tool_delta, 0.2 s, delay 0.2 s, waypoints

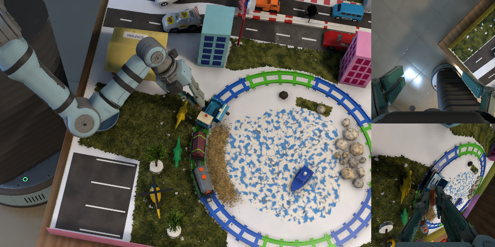R 99 1550 731, 54 83 -17, 84 -52 13, 13. L -204 1464 1380, 0 100 0, 58 0 -82, 120. Camera 1653, 4 92 39, 100 -4 0

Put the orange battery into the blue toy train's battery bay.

R507515509516503534496 L500500501500500500500
